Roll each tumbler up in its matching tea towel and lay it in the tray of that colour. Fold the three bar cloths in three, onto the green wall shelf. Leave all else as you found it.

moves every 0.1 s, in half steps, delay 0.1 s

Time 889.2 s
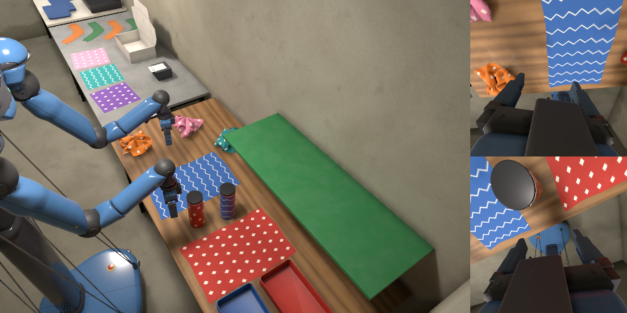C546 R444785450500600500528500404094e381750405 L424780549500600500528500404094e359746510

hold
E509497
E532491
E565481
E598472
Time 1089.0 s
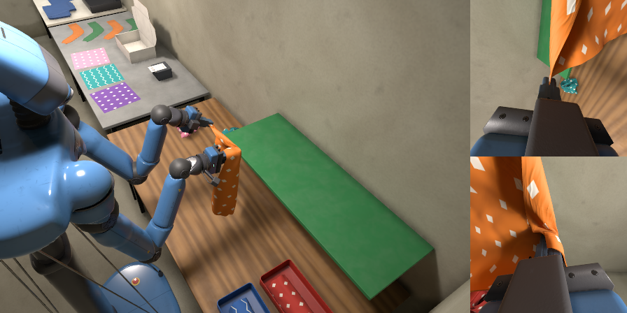C546 R510721466583517552515402509006e431772394 L482722509572553545455585472002e405763475

Re487482483 L498502499e479490496
Re485480479 Le474488496
R498502499e483474475 Le471484494
Re481470474 Le468480494
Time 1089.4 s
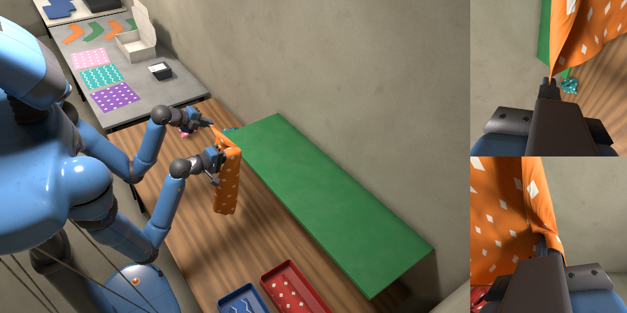C546 R510721466583517552515402509006e428769391 L482722509572553545455585472002e401761474

Re481468474 Le467478493
Re483466475 Le467476493
R500500500e483464475 Le467474493
Re485466479 Le468474494
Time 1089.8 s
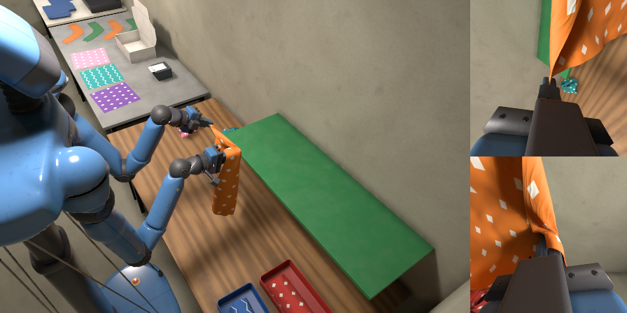C546 R510721466583517552515402509006e425762385 L482722509572553545455585472002e394756472

Re487470483 L499500502e474478496
Re490476486 L499498502e480480497
R500498500e492480490 Le485484498
Re496488495
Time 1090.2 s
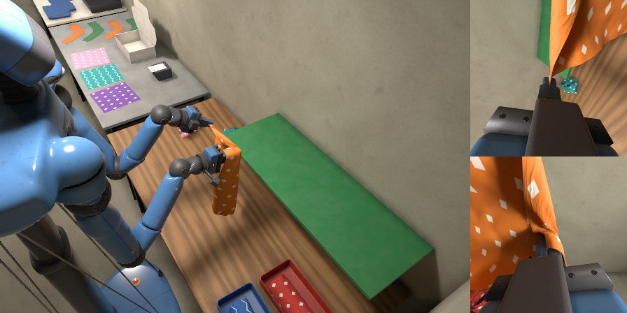C546 R510721466583517552515402509006e422755381 L482722509572553545455585472002e388751471

hold
hold
hold
hold
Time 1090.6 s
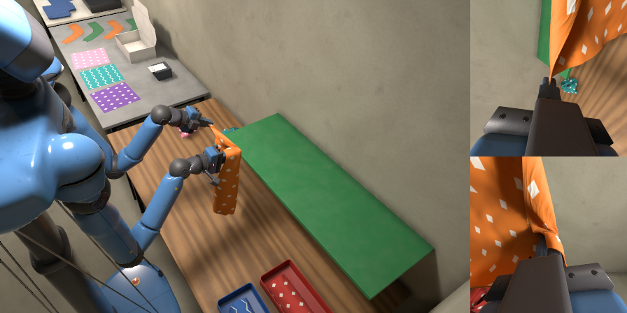C546 R510721466583517552515402509006e421754381 L482722509572553545455585472002e386750471

hold
hold
hold
hold
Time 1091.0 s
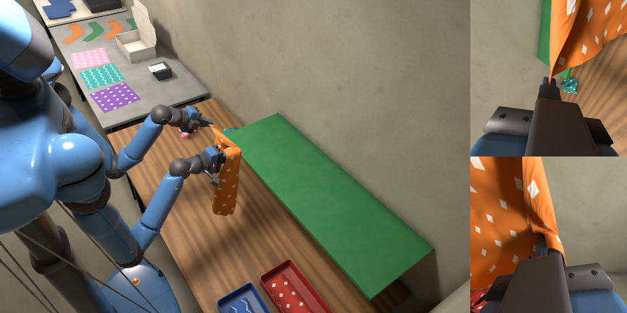C546 R510721466583517552515402509006e421754381 L482722509572553545455585472002e386750471

hold
hold
hold
hold
hold
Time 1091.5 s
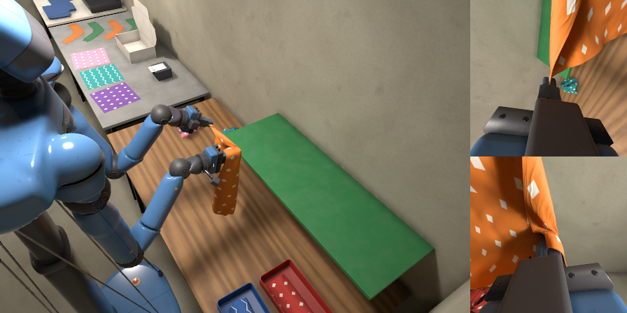C546 R510721466583517552515402509006e421754381 L482722509572553545455585472002e386750471

hold
hold
hold
R502502501500498507500 L502500501498500503500
R503504502498496515500 L503502502497500505500
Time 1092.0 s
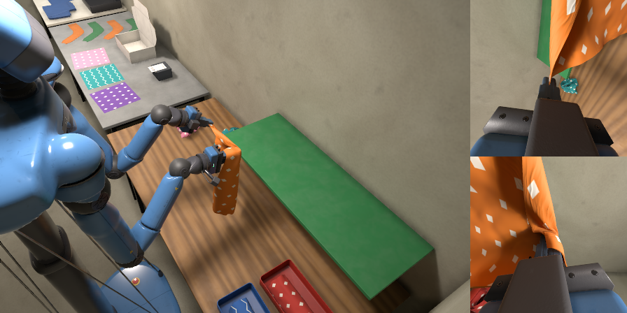C546 R510721466583517552515402509006e421754381 L482722509572553545455585472002e386750471

R507506504497496524500 L505504503494500506500
R507508507495494530500 L507506504493500507500
R507510507493494533500 L508506505494500510500
R507510507493494533500 L507508507494500510500
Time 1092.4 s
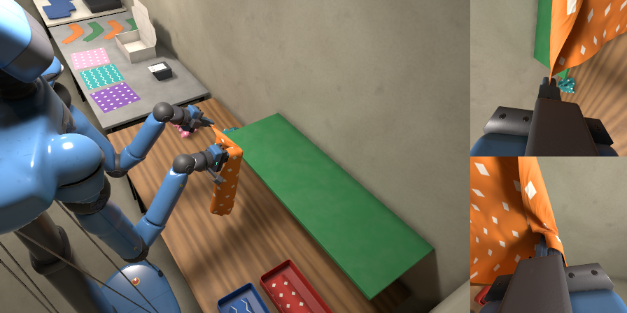C546 R511722467577532555531406512006e426753386 L483723510570557543452582469002e390748472

R506508506496492533500 L506506506495500508500
R506508506496492533500 L507506504495500508500
R504508505493494533500 L507506504495500508500
R504508505493494533500 L507506504495500508500
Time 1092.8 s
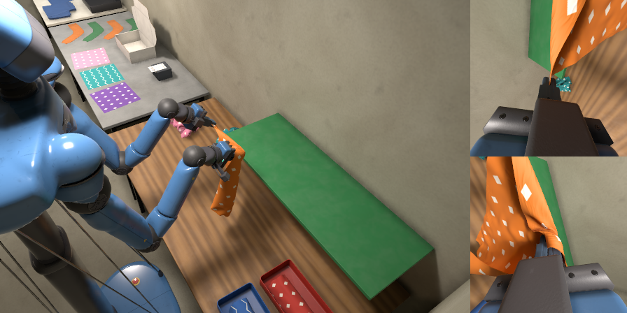C546 R512724468564552557552417518006e435750393 L485724511565564541446577466002e394746474

R506506506496494533500 L507506504494500510500
R506506506496492533500 L507504504494500510500
R504506505494492532500 L506506506495500508500
R502506504494494532500 L506506506495500508500
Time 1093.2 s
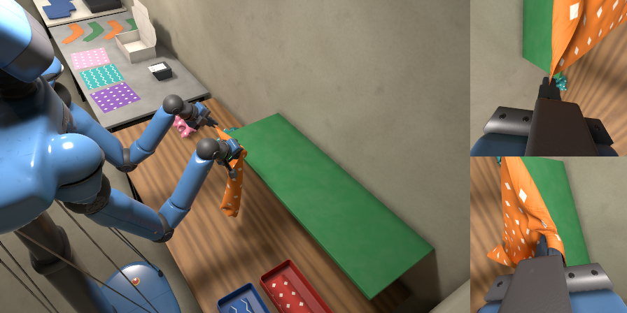C546 R513726469545568558570433524006e446745400 L486726512561570538441571463002e399744476

R502504504496494533500 L507506504495500508500
R502504504496494533500 L507504504495500508500
R502504504496494526500 L505504503496500507500
R502502501497496517500 L503502502497500505500
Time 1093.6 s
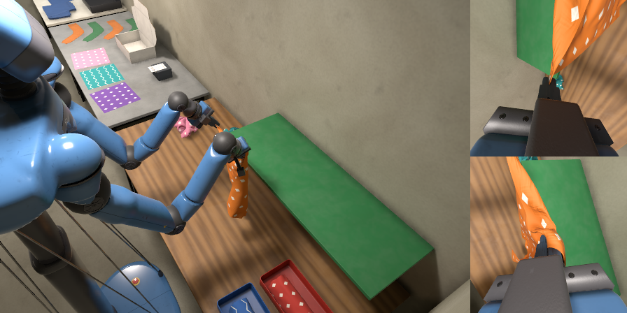C546 R514727470524579557583453529006e456739404 L488727513556575535436566460002e403742478

R500500500497498508500 L500500500
hold
R498498499500500500500
hold
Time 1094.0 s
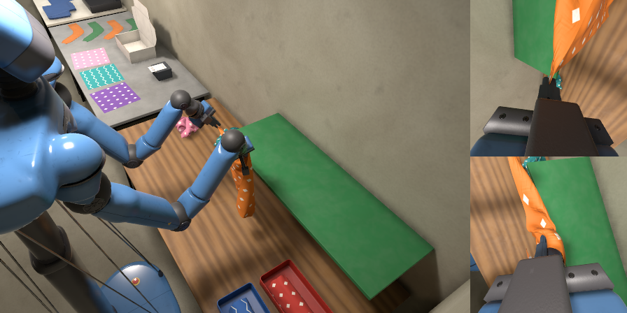C546 R515728471517581555586460532006e459737405 L488728514554577534435564459002e404741478

hold
R500500500
hold
hold
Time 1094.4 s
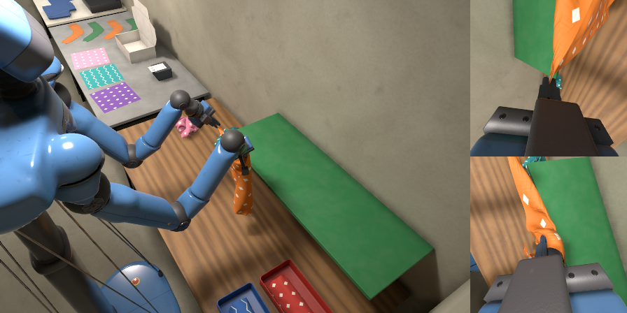C546 R515728471517581556586460532006e459737405 L488728514554577534435564459002e404741478

hold
hold
hold
hold
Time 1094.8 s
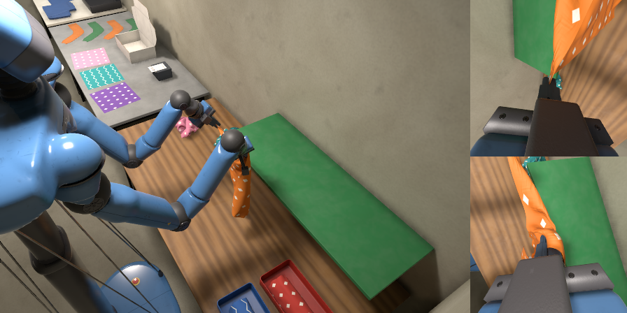C546 R515728471517581556586460532006e459737405 L488728514554577534435564459002e404741478

hold
hold
hold
hold
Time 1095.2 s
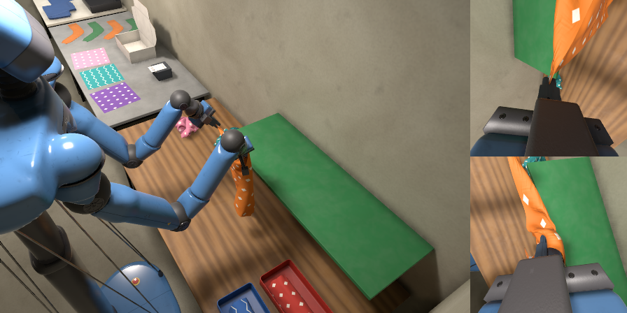C546 R515728471517581556586460532006e459737405 L488728514554577534435564459002e404741478

hold
hold
hold
hold
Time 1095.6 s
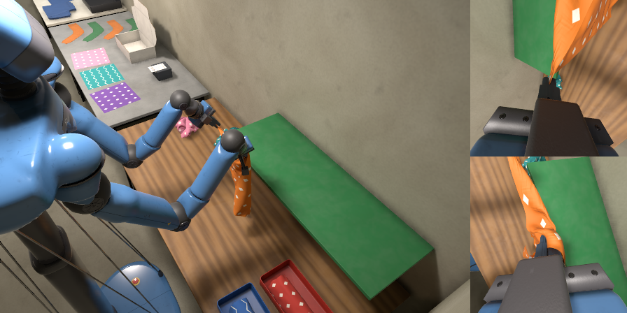C546 R515728471517581556586460532006e459737405 L488728514554577534435564459002e404741478

hold
hold
hold
hold
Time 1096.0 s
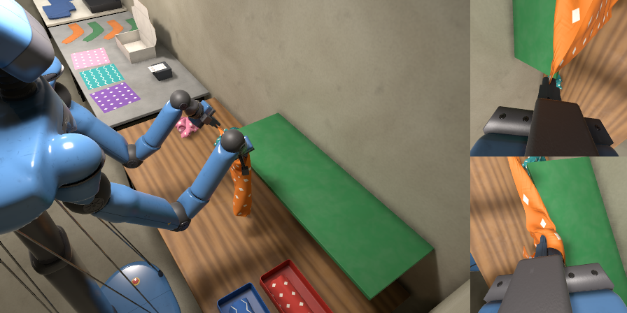C546 R515728471517581556586460532006e459737405 L488728514554577534435564459002e404741478

hold
hold
hold
hold
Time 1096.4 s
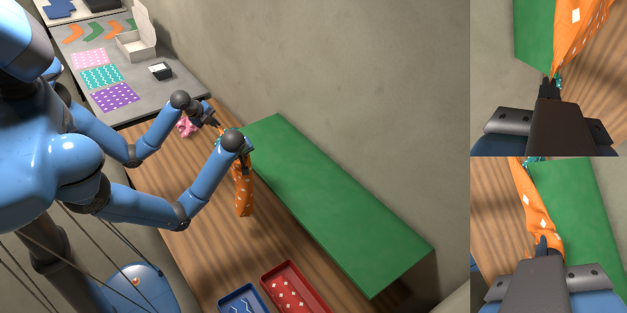C546 R515728471517581556586460532006e459737405 L488728514554577534435564459002e404741478

hold
hold
hold
hold
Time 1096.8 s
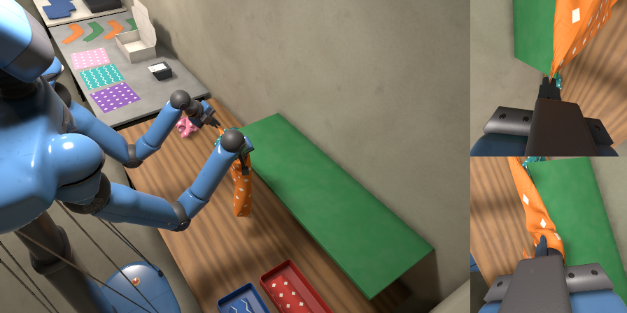C546 R515728471517581556586460532006e459737405 L488728514554577534435564459002e404741478

hold
hold
hold
hold
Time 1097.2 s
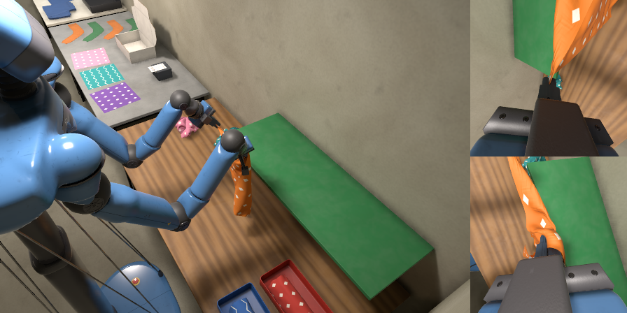C546 R515728471517581556586460532006e459737405 L488728514554577534435564459002e404741478

hold
hold
hold
hold
